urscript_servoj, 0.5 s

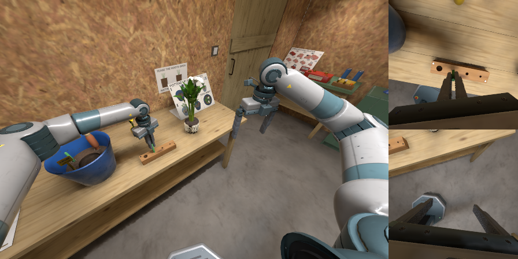R joints 70 59 -49 122 -86 115 -121, 490 -351 282, 0 0 -100, 0 -100 0, 128. L joints 83 22 -95 80 -95 82 -79, 686 105 99, 0 0 -100, 69 -73 0, 10. Torso joints 723. Base. Camera 138 -21 676, 73 -17 -67, -23 -97 0
servoj([1.2289, 1.0363, -0.8609, 2.1218, -1.5050, 2.0095, -2.1036]) # right
rq_move(0) # right
servoj([1.4570, 0.3877, -1.6498, 1.3876, -1.6558, 1.4262, -1.3748]) # left
rq_move(236) # left
set_torso([0.723])
set_base([0.000, 0.000, 0.0000])

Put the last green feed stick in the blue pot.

servoj([1.2288, 1.0368, -0.8607, 2.1228, -1.5046, 2.0093, -2.1030]) # right
servoj([1.5149, 0.4024, -1.6240, 1.4179, -1.6134, 1.4835, -1.3665]) # left
rq_move(255) # left
set_base([0.000, 0.000, 0.0001])
